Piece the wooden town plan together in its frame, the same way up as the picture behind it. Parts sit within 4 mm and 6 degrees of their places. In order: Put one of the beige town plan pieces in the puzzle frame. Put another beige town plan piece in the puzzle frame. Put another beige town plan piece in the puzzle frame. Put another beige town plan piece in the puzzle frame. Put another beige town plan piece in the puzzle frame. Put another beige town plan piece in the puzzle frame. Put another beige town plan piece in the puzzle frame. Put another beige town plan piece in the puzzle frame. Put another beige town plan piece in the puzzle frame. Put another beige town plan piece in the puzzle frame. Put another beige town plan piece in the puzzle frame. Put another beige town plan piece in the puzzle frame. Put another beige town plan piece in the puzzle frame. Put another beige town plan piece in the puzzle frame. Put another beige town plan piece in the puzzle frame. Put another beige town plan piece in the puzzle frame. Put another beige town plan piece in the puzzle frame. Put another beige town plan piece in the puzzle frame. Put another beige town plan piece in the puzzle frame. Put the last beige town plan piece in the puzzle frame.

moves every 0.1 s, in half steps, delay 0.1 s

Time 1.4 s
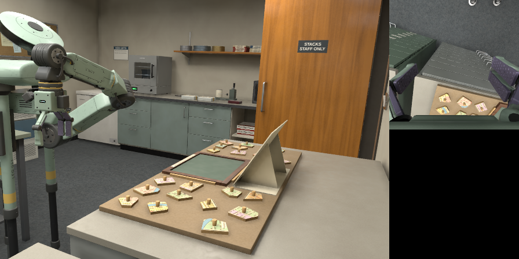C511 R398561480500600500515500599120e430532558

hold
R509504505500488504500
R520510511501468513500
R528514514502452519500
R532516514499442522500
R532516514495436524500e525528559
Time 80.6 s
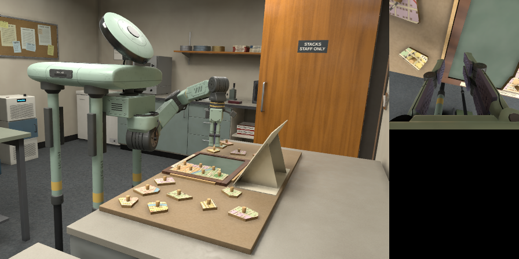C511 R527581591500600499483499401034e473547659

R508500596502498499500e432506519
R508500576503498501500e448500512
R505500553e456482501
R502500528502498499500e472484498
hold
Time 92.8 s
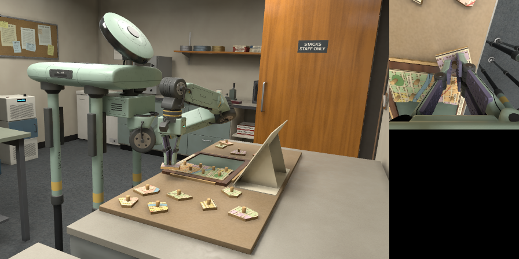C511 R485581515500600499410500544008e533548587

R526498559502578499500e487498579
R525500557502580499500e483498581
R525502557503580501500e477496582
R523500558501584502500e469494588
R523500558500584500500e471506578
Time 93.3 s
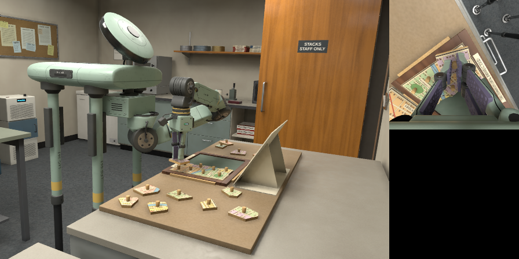C511 R491581531500600500465500594008e527547610

R525500557502582499500e471510574
R525500557502578499500e461502576
R525500557500576500500e450498577
R523502558500572500500e448502576
R524504555502566499500e450506568
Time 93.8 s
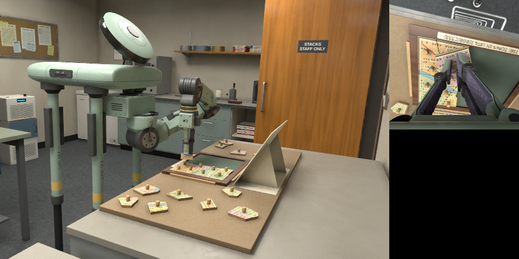C511 R498582547500600499536501593008e516549631

R525508557502558499500e451512564
R523516553502548499500e452518561
R515526535500528500500e455508546
R505532515e463492529
R502522504e479488512
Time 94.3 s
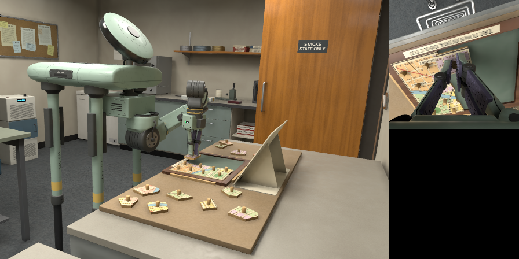C511 R502587558499600500566501575008e503552645

Re495496503
hold
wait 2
R499502498
R497506499
R497508499
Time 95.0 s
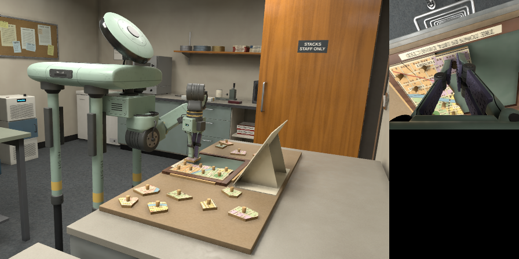C511 R502588558500600500566500575008e503551645

R500510500
R499510498
R497508499
R497506499
hold
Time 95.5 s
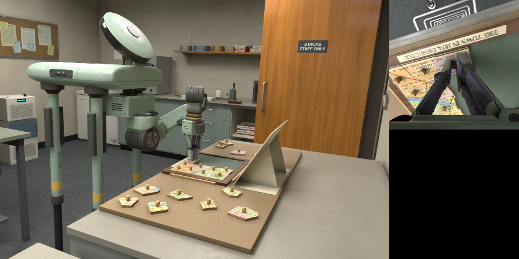C511 R502591558500600500566500575008e503552645

R500502500
hold
hold
R500502500500500500511
hold
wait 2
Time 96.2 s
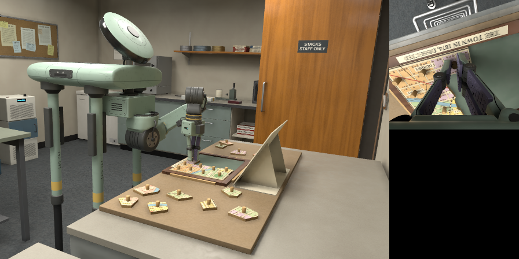C511 R502591558500600500566500575012e503553645

hold
hold
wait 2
R504474503500494500515
R511450508502486499500
R540450532500468500500e463480520
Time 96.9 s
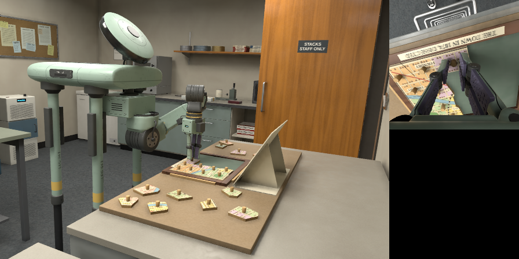C511 R503586558500600500562500578024e502550645

R570468558500450500500e429476541
R588484573500438500500e412468542
R595494579500430500500e426474531
R599498581502422499500e446484521
R599500581502420499500e460482510
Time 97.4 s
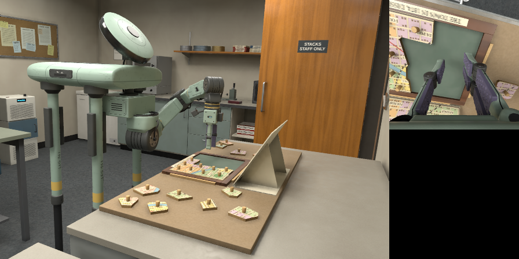C511 R525581578499600500508500600034e484544654

R598502580501420497500e478492506
R595500579501422497500e494496501
R592502576502424499500
R584502569502430499500e513498494
R569500556503436496500e514500493
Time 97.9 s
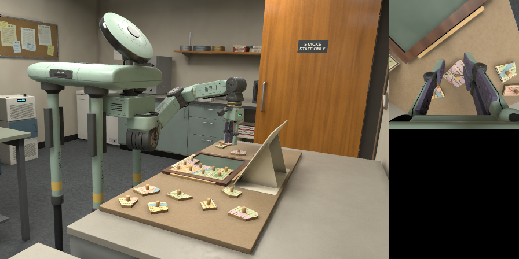C511 R550581599499600499440500580034e483543654

R550502540503446496500
R525500519501468497500
R507500505
hold
hold
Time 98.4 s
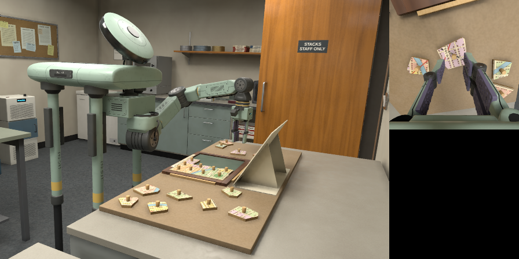C511 R557581604500600500422500562034e484542653

R502516499502500499487
R502530499
R501540497
R500542500
R500534500
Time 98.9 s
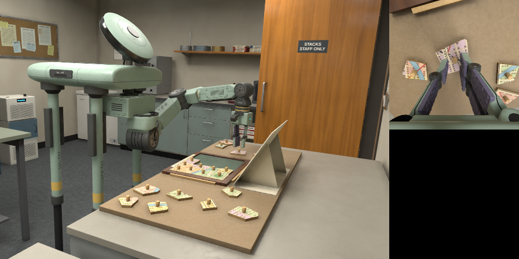C511 R557589604500600500422500562021e484545654

R500522500
R500512500
hold
hold
R500500500498500501479
hold
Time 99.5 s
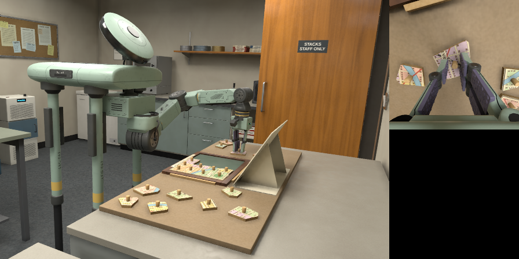C511 R557592604500600500422500562021e484547655

R500500500500500500500
hold
hold
hold
hold
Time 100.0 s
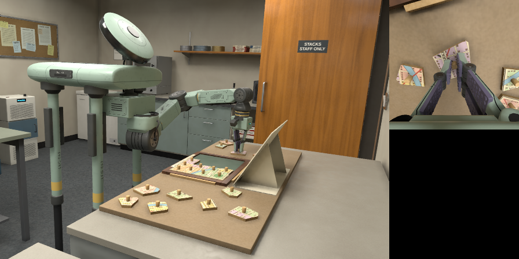C511 R557592604500600500422500562009e484547655

hold
hold
hold
R500482500
R496466497
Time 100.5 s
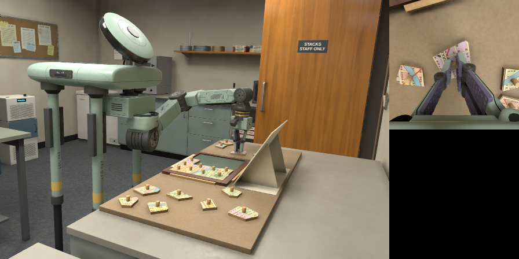C511 R557592604500600500422500562008e484547655

R482454480
R465452459e500480491
R447464435e506492495
R433484421e511500495
R428496415
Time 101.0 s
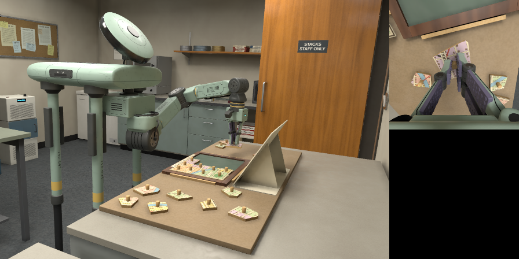C511 R546581591501600500422500562008e484543653

R426500411e523500487
R426500411e534504484
R426502411e538498477
R426502411e550502470
R426504411e549494463
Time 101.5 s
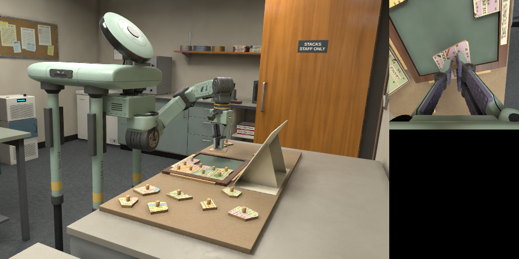C511 R526581566501600501422500562008e493542647

R436512422
R445520436
R465528459e532506478
R488532484e534536493
R498522496e524534500
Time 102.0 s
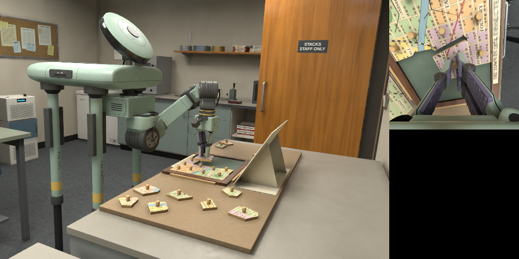C511 R514587552500600500422500562008e503542640

hold
hold
hold
hold
R500504500500502500500
R499506498
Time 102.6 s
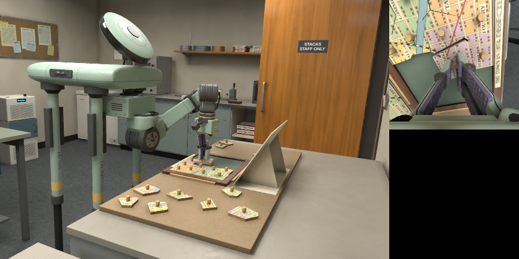C511 R514588552500600500422500563008e504543640

R499508498
R500510500
R499510498
R499508498
R497506499
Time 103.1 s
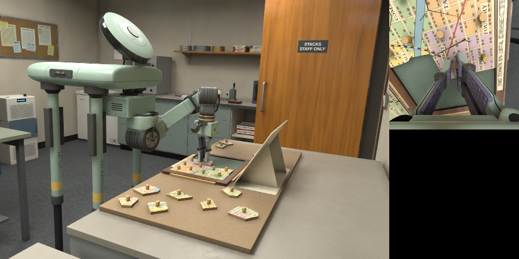C511 R514591552500600500422500563008e504544640

R497504499
hold
hold
R500500500500500500511
hold
hold
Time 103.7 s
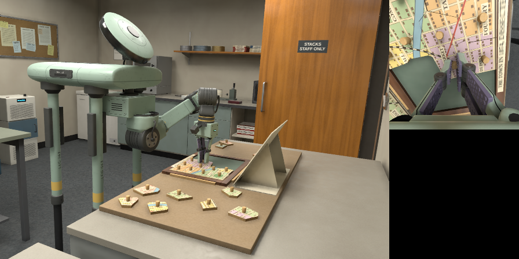C511 R514591552500600500422500563008e504544640

hold
hold
hold
R499476498500498500515
R497454488500494500500
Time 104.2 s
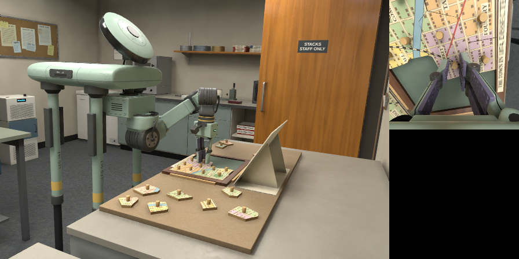C511 R514591552500600500422500563019e504544640

R484452457500482500500e520464457
R473466424500470500500e554476423
R464482402500462500500e570482400
R462494392500456500500e577496383
R459500391500454500500e567498377
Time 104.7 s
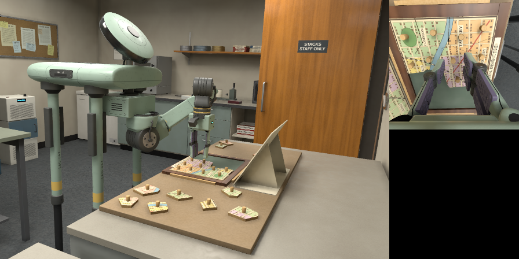C511 R508581534500600500409500541034e514538625

R459500391498452501500e557506373
R458500389498450501500e545506368
R460502393498448501500e529504371
R459500391499446498500e519506369
R459500391499446498500e510512369
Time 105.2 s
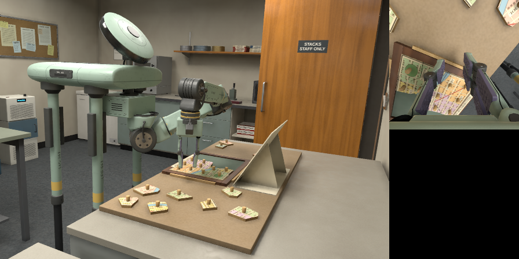C511 R496581501500600501400500491034e529538583

R460502388497446499500e494502376
R461502390497448499500e486504383
R459500391497450499500e475500388
R462502392497452499500e469504393
R464500397497454499500e465512399
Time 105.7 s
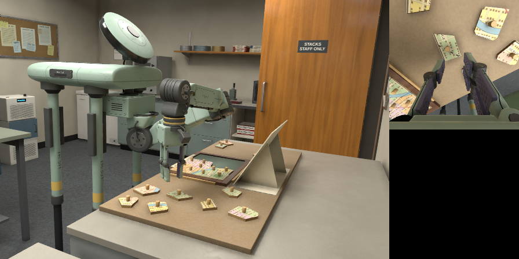C511 R485581471500600501416501445034e524539549

R466502405498458501500e460506413
R475502424497462499500e464496438
R484500448497468499500
R492500473497480499500
hold
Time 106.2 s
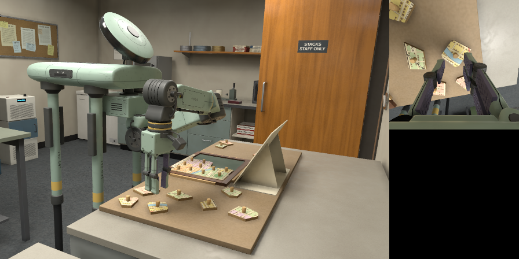C511 R478581453500600501438501422034e516538533

hold
hold
R502516499498500501487
R503532501
R503542501
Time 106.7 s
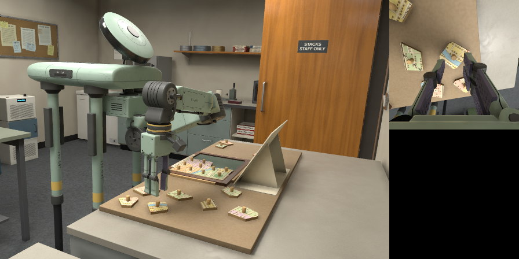C511 R479585453500600500438500422030e517540534

R502542499
R500534500
R501522502
R500510500
R500502500
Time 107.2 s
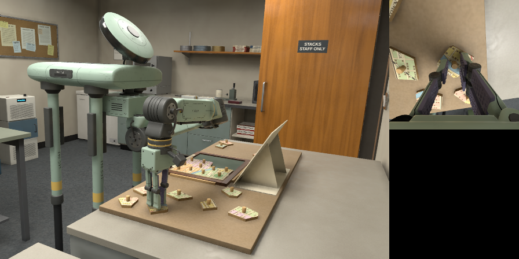C511 R479592453500600500438500422021e519543534

R500500500
R500500500500500500479
hold
hold
hold
hold
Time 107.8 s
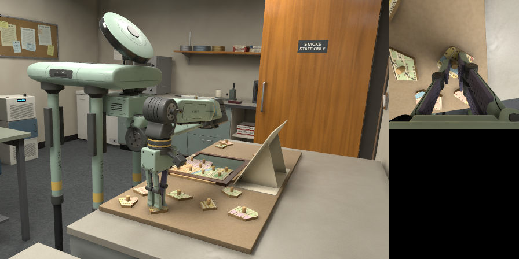C511 R479592453500600499438500422010e519543534

hold
hold
hold
hold
hold
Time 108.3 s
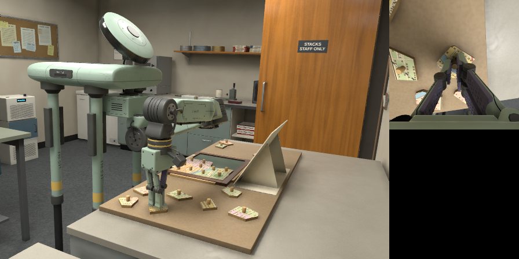C511 R479592453500600499438500422008e519543534

R500484500
R502466504502504499500
R513454523500516500500
R525452548500530500500
R542466573500544500500
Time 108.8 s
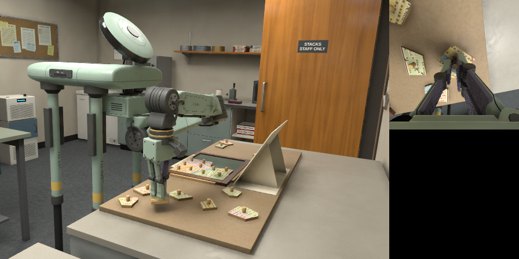C511 R482583458500600499429500430008e520540539

R550484591503554501500
R556496599503564501500e551534589
R557500601503570501500e547542589
R555500602502574499500e539536595
R555500600502576499500e524514606
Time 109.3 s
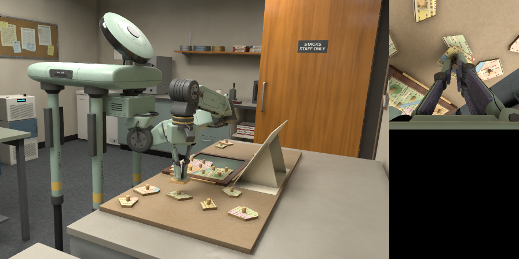C511 R496581485500600499401500483008e532547564

R555502600502580499500e511500616
R555502600503580501500e500494620
R557500601503580501500e490494622
R557500601503580501500e484500619
R555500600502576499500e477506613
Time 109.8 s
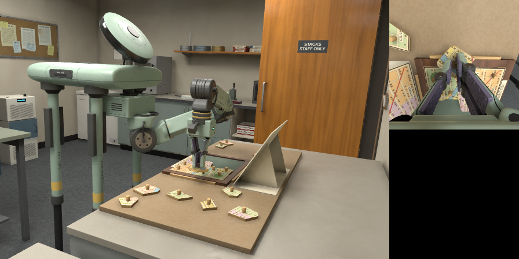C511 R509581510500600499413500549008e532547591

R555502600502572499500e462496616
R555502602502568499500e452494614
R555502600503562501500e452502603
R549512588503552501500e453506587
R542520575502544499500e453504573
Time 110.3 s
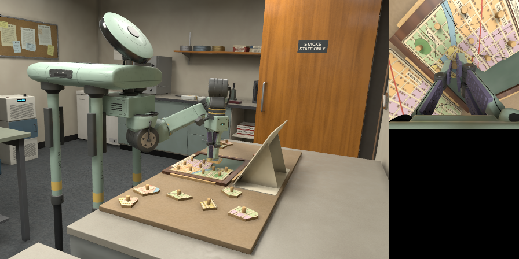C511 R525582539500600500463500593008e519548626

R527528547502526499500e463496549
R510532517e482496522
R501522502
hold
hold
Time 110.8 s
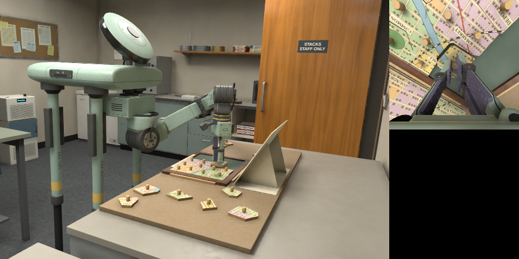C511 R528588546500600501474499596008e514548632

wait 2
R500502500
R501504497
R501508497
R500510500
R497510499
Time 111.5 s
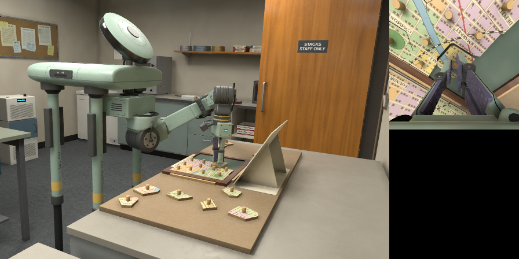C511 R528589545500600501473499596008e514549632

R496508497
R498506496
R499504498
hold
hold
